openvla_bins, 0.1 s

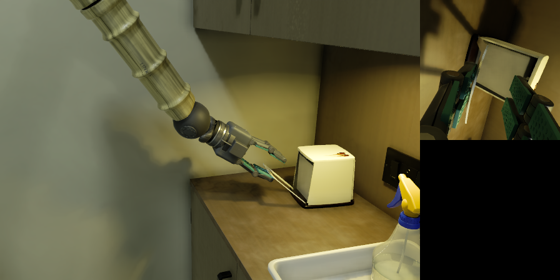R 151 60 932, 84 46 30, 53 -83 -19, 44. Camera 456, 1 -95 -32

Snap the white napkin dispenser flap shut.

139 121 128 128 128 128 100
